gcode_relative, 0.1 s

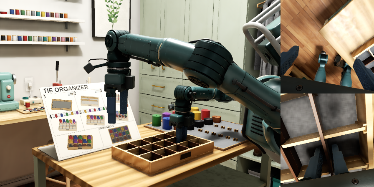R 381 -257 37, 0 0 -100, -59 -81 0, 20. L 533 183 242, 0 0 -100, 0 -100 0, 110. Base. Camera 289 1025 443, 21 -97 -16, -98 -21 2

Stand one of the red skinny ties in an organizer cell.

T1 G91 G1 X0.0 Y0.0 Z5.0
